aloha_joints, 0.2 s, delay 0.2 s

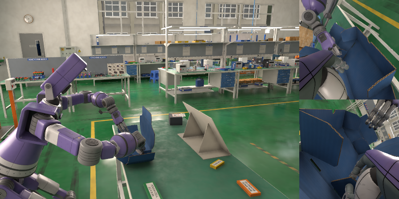R joints 103 48 -83 87 110 -42 -80, 594 -116 39, 42 13 -90, -9 99 10, 0, tips 18 37 105, 19 51 107, 6 45 62, -10 43 56. L joints 116 57 -85 121 77 -53 -27, 506 114 125, 42 13 -90, -11 99 9, 96, tips 15 12 123, 21 -106 124, 4 -107 125, -12 -107 121. Torso joints 347. Base. Camera 332 -1288 691, 25 94 -24, 97 -26 -2
[2.016, 0.995, -1.481, 2.107, 1.343, -0.927, -0.466, 1.00, 0.015, 0.012, 0.123, 0.021, -0.106, 0.124, 0.004, -0.107, 0.125, -0.012, -0.107, 0.121, 1.791, 0.833, -1.447, 1.526, 1.918, -0.729, -1.392, 0.00, 0.018, 0.037, 0.105, 0.019, 0.051, 0.107, 0.006, 0.045, 0.062, -0.010, 0.043, 0.056, 0.347, 0.000, 0.000, 0.000]

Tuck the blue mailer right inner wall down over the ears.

[1.979, 1.204, -1.475, 2.389, 0.974, -0.909, -0.331, 1.00, 0.015, 0.011, 0.123, 0.021, -0.106, 0.125, 0.004, -0.106, 0.125, -0.013, -0.106, 0.122, 1.783, 0.825, -1.447, 1.510, 1.924, -0.733, -1.404, 0.01, 0.020, 0.056, 0.095, 0.023, 0.034, 0.092, 0.006, 0.045, 0.063, -0.010, 0.042, 0.056, 0.347, 0.000, 0.000, 0.000]
